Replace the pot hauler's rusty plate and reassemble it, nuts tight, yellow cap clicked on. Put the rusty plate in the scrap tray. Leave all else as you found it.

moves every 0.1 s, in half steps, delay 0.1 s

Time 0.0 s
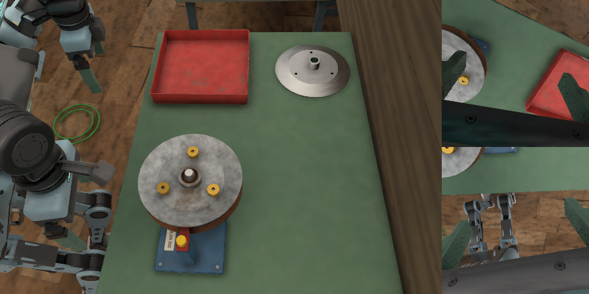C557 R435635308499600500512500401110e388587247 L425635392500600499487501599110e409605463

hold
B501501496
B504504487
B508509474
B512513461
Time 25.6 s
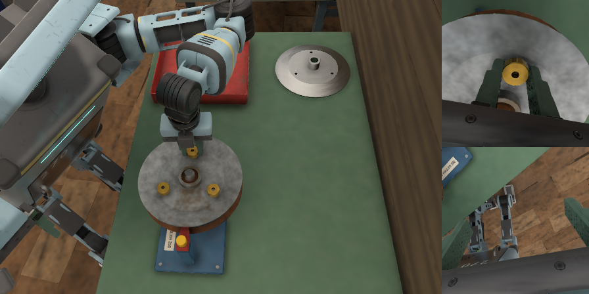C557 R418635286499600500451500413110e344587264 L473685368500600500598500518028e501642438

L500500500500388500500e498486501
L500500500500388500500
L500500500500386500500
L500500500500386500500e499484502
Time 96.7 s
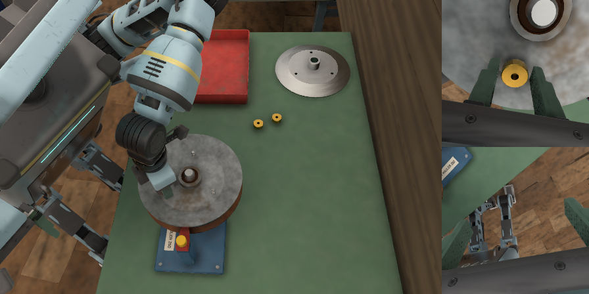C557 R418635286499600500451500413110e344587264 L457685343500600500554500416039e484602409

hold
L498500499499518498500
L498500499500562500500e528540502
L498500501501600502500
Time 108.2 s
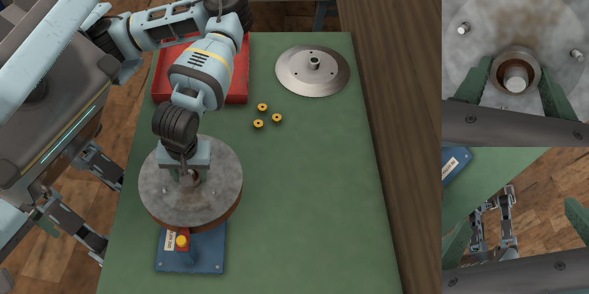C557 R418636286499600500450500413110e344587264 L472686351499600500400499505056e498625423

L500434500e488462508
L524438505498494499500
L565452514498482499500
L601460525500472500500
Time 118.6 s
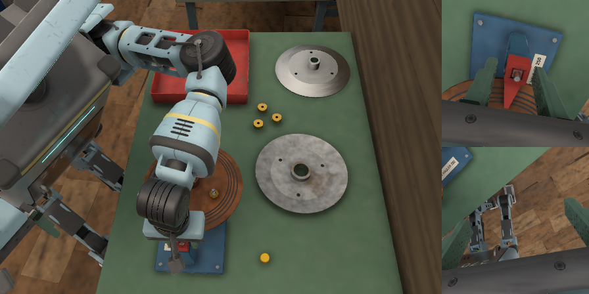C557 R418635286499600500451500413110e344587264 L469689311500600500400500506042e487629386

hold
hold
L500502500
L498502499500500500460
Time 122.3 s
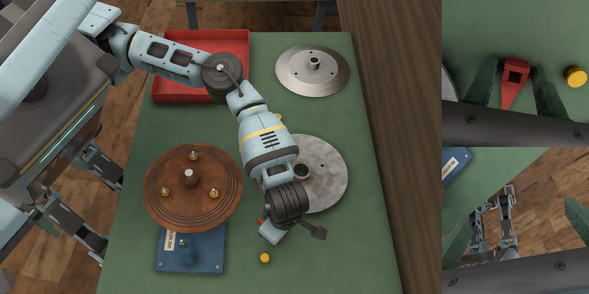C557 R418635286499600500450500413110e344587264 L525717324500600500432500427042e494648394

L498422501500510500500
L491402505500516500500
L482392509500520500500
L467392514500524500495
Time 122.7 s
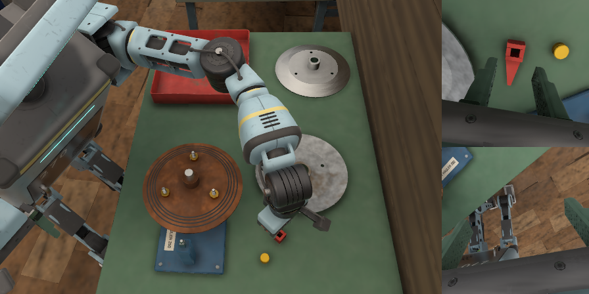C557 R418635286499600500451500413110e344587264 L522697325500600499424500435042e495637397

L450400523500526500500
L430420531500526500500e504442549
L411446538501524502500e504452555
L400472544501522502500e506468555
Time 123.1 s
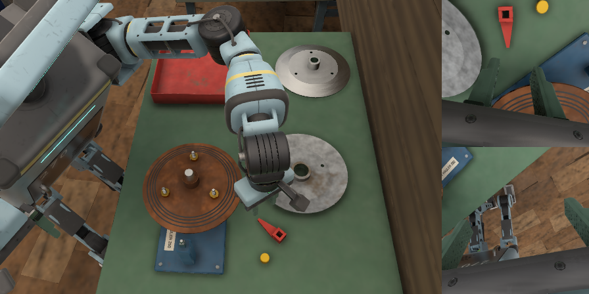C557 R417636286499600500450500413110e344587264 L508680332501600499413500451037e495625408

L395490547501520502500e504476551
L406514542501520502500e505492540
L428538531501518502500
L455550517501514502500
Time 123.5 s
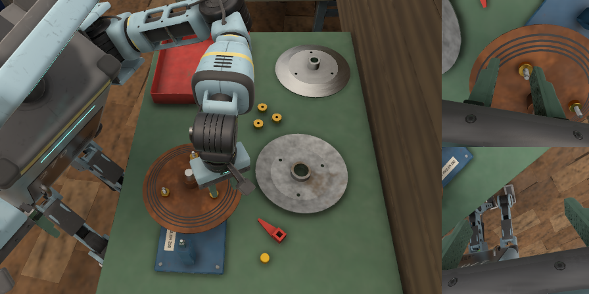C557 R417635286499600500450500413110e344587264 L488682340501600498407500464037e497623417

L481556508
L494544502
L498522501
hold
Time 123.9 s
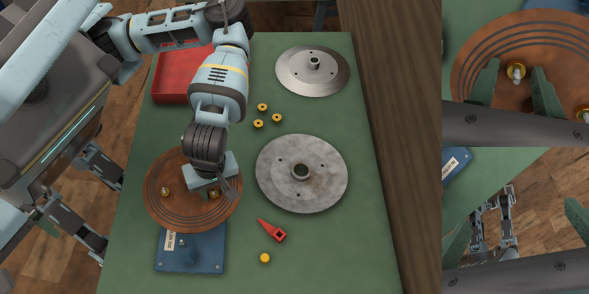C557 R418635286499600500450500413110e344587264 L486690341500600499406500467037e498627417

hold
hold
L500500500500500500463
hold
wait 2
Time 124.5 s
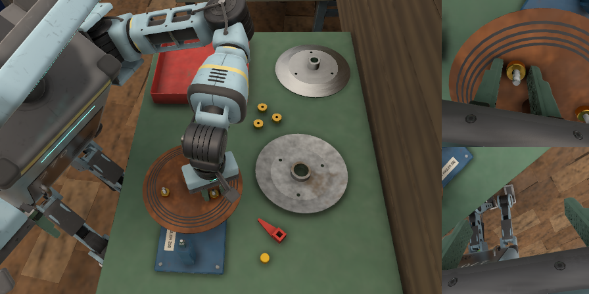C557 R417635286499600500450500413110e344587264 L486690341500600499406500467020e498627417

hold
hold
L502482499
L502450499
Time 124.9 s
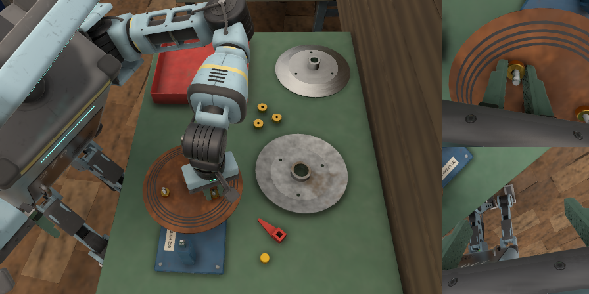C557 R418635286499600500450500413110e344587264 L486689341500600499406500467019e498627417

L508436521500496500500
L521448558500492500500
L534470594500488500500e500486594
L538484610500486500500e497496611
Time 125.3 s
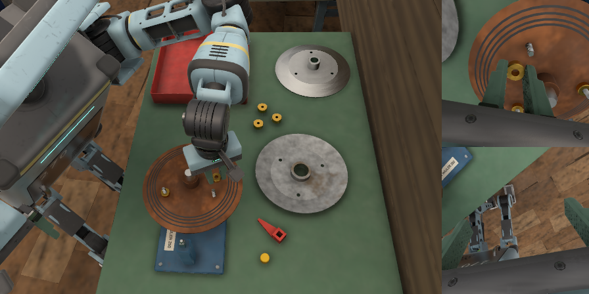C557 R418636286499600500451500413110e344587264 L490679352501600499408500462019e497622429

L538494616501486502500e492510617
L538500616502486501500e486520617
L539510614502486499500e479524612
L539526612502484499500
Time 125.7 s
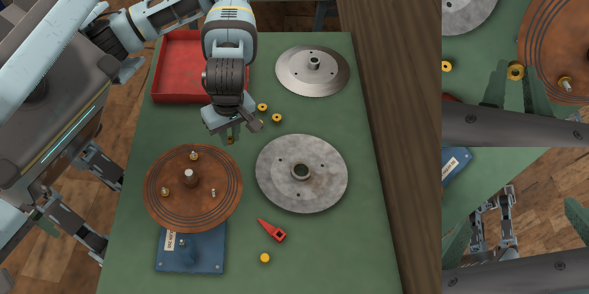C557 R417636286499600500450500413110e344587264 L498679378500600499412500452019e494626455

L534548603500484500500
L528574588500484500500
L522594569500482500500
L515608546500482500500e485542536
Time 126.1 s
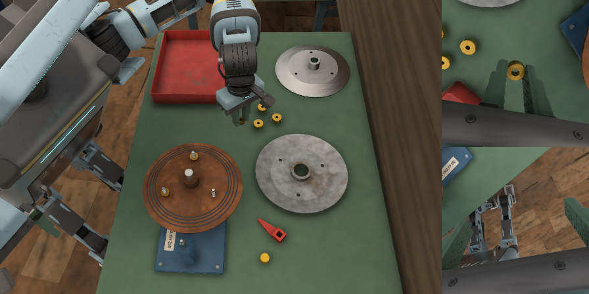C557 R417635286499600500450500413110e344587264 L504694397500600499419499441019e488637473

L508606527500486500500e494532516
L504592513500490500500
L502576506500492500500
L500562500
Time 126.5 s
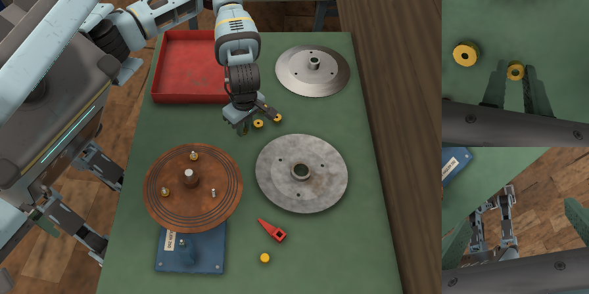C557 R418635286499600500450500413110e344587264 L506714401500600499425499434019e488643474

L498542499
hold
L500504500
hold
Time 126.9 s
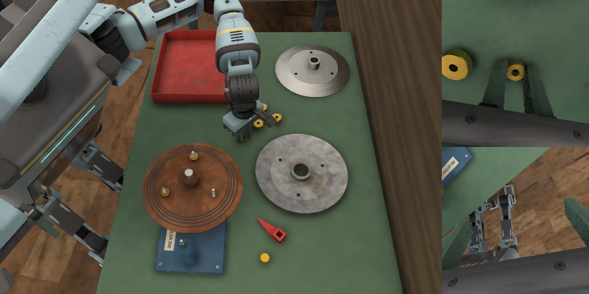C557 R417635286499600500451500413110e344587264 L505719401500600499425499434019e488645474

hold
L500504500500500500518
hold
hold
hold
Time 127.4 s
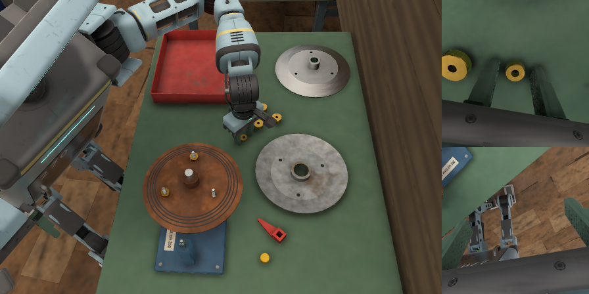C557 R417635286499600500451500413110e344587264 L505720401500600499425499434037e489645474

L502492499
L502478499
L499450498500504500500
L497418497500510500500
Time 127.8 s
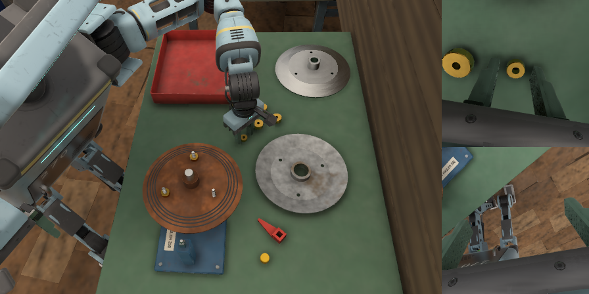C557 R418635286499600500450500413110e344587264 L505714401500600499424499435037e488644474

L491394490500514500500e494462502
L482386482500516500500e499454490
L470390469502518499500e507454475
L453402453502520499500e514452461
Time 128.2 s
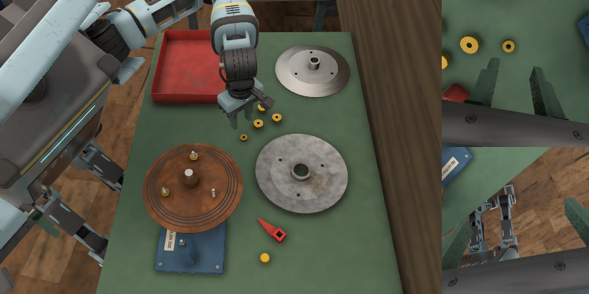C557 R417636286499600500450500413110e344587264 L501691397501600499417500444037e488635473

L438422437501520502500
L426448424501520502500
L417474416500518500500
L412494413500516500500e523460402
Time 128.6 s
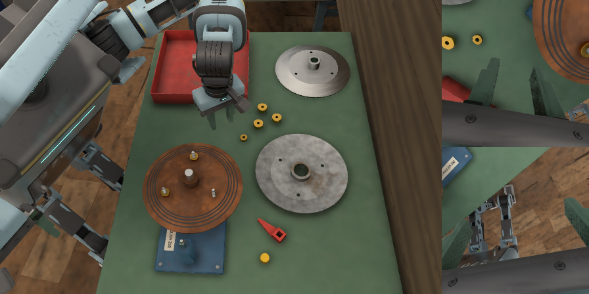C557 R418635286499600500451500413110e344587264 L486678381501600499410500457037e493625458

L421514423501514502500e519470407
L441536442499514502500
L465552466498510501500
L486558487
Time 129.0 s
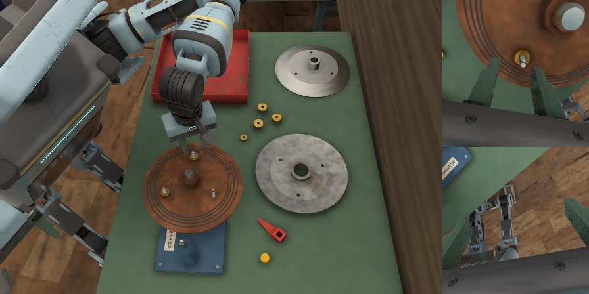C557 R417636286499600500450500413110e344587264 L473685368500600500406500466037e497623441

L498544499498502501500
L500520500
hold
hold
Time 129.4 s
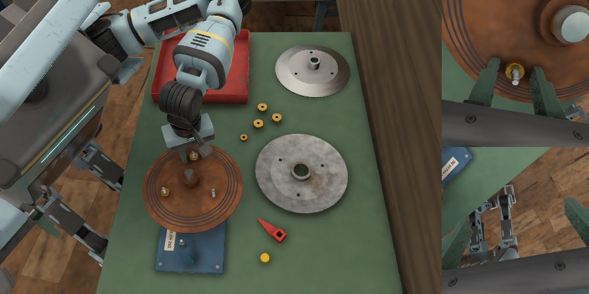C557 R417635286499600500450500413110e344587264 L472690367500600499406500467037e498626440

L502500499
L504502501500500500463
hold
hold
hold
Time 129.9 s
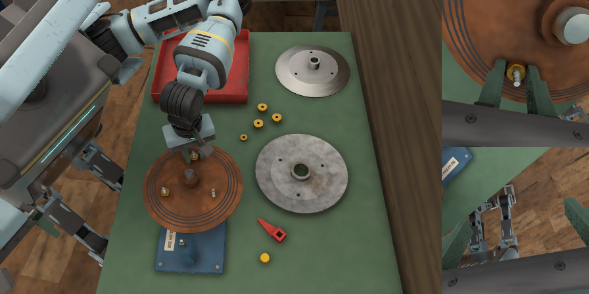C557 R417635286499600500450500413110e344587264 L473691367500600499406500467020e498626440

L502494499
L502466499
L504438505500498500500
L518438534502492499500e484474544
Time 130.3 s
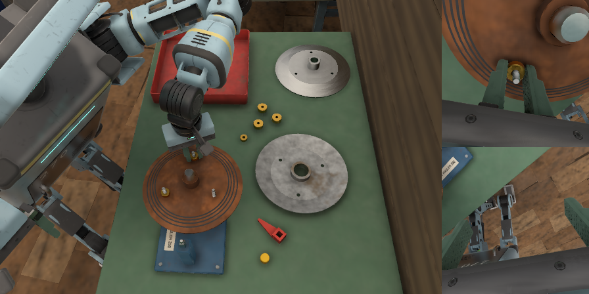C557 R417635286499600500450500413110e344587264 L473686367500600499406499467019e497624441

L534456567502484499500e477486580
L543476591500482500500
L547492603500482500500
L547514603502480499500
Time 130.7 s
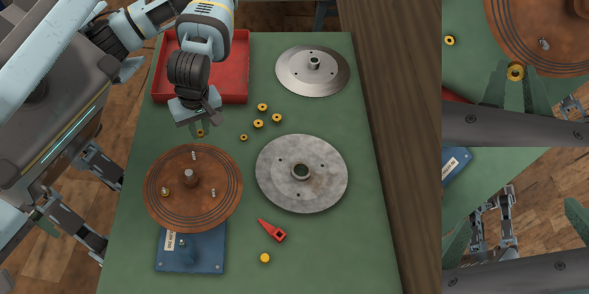C557 R418635286499600500451500413110e344587264 L480678383500600498410499457019e491626463

L544536595502480499500
L535568577502478499500
L525592557500478500500e471552556
L517606537500478500500e481542535
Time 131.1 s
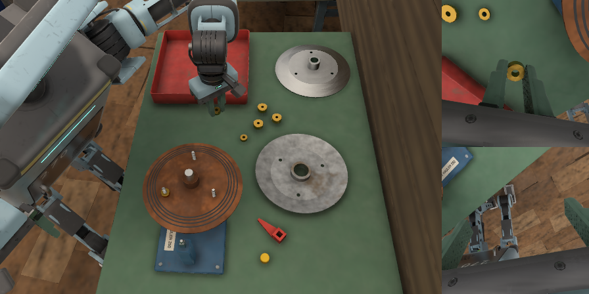C557 R417635286499600500450500413110e344587264 L488689402500600499418499443019e483638480

L511608522500480500500e491536519
L503598512500484500500e500530506
L502582506500488500500e504520499
L500566500
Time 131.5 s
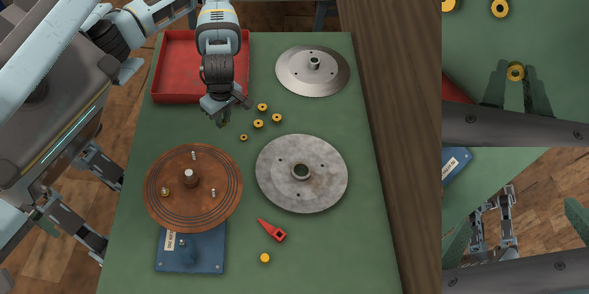C557 R418635286499600500450500413110e344587264 L491711406499600499427499432019e482644482

L499550498499498498500
L498528501
hold
L500502500
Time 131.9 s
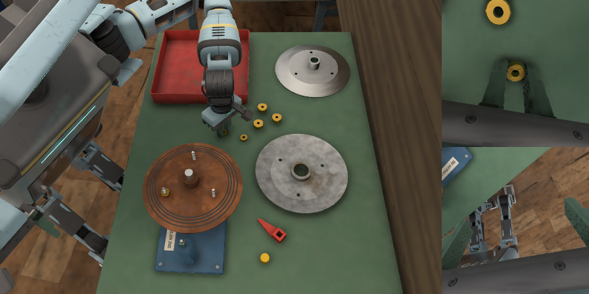C557 R417635286499600500451500413110e344587264 L491720406500600499428500431019e483646481

hold
L500502500501500502518
hold
hold
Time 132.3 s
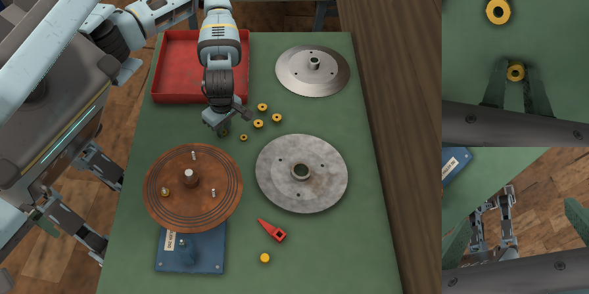C557 R417635286499600500451500413110e344587264 L491720406500600499428499430029e484646481

hold
L500498500
L500484500
L500464500
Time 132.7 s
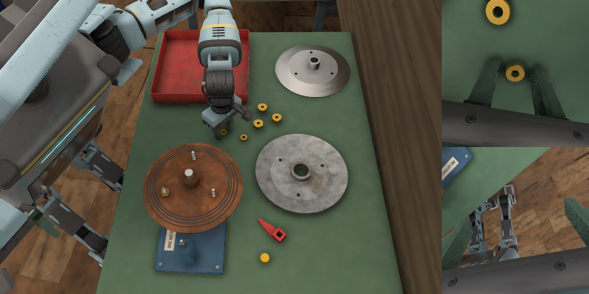C557 R418635286499600500451500413110e344587264 L491719406499600499428499430037e483646481

L499434496500504500500
L498408492500510500500
L492392481500514500500
L484388467500514500500e513448473
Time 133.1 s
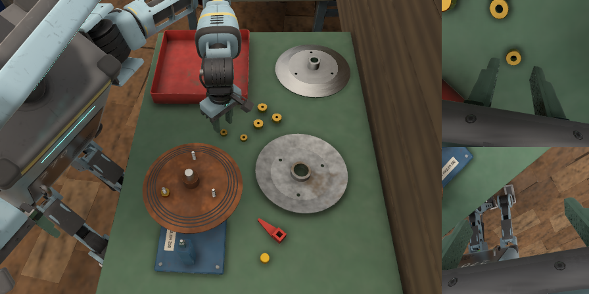C557 R418635286499600500450500413110e344587264 L490703405500600499425499434037e483641481

L472396448502516499500e527440450
L463410432502518499500e534436430
L454430415500516500500
L447448405500516500500
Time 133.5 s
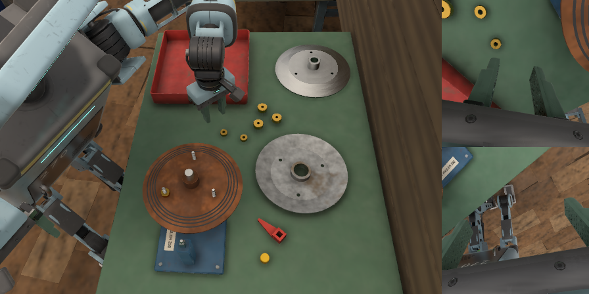C557 R418635286499600500450500413110e344587264 L483682393501600499417500444037e489627467

L443466398501516502500
L442480394501514502500e522452375
L441492392498512501500e511458372
L441500392498512501500e502468372
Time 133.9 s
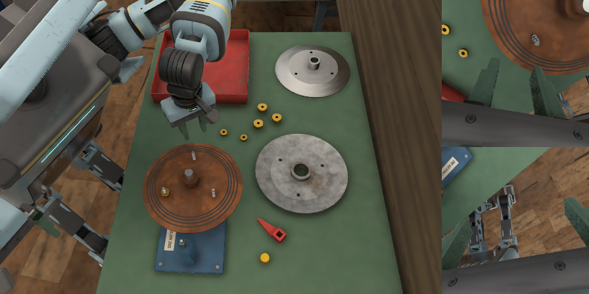C557 R418635286499600500451500413110e344587264 L471675370500600500411500454037e494617440

L441510392498514501500
L445520397498514501500
L458540421500512500500
L472558448500510500500
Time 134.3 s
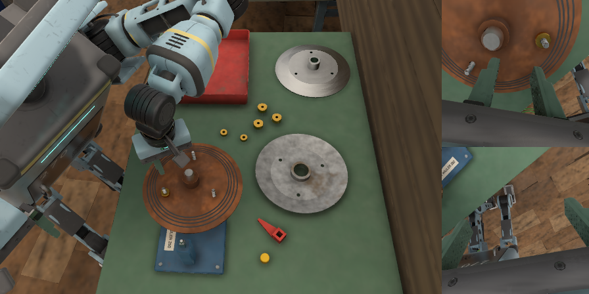C557 R417635286499600500450500413110e344587264 L459678348500600500407500463037e493616414

L487562477498508501500
L496554495
L501532502
hold
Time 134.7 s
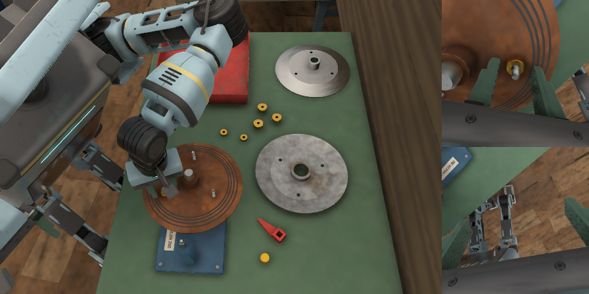C557 R418635286499600500451500413110e344587264 L456690343500600500406500467037e494621408

L502502499
hold
hold
hold
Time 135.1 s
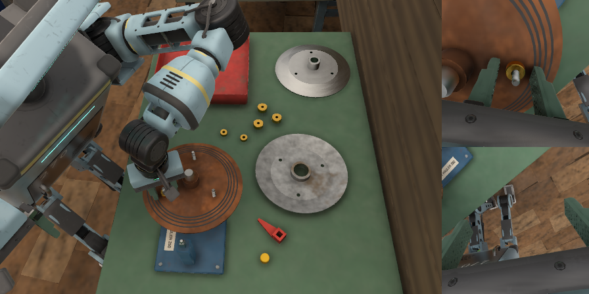C557 R418635286499600500450500413110e344587264 L456690343500600499406500467037e494622408

L500498500500500500463
hold
L500500500
hold
hold
